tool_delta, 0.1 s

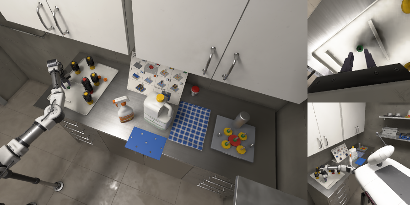R -634 1082 815, 0 100 -1, 69 1 73, 33. Base. Camera 1124, 2 85 53, 100 -3 0

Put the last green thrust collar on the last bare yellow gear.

R501501503 B500500500
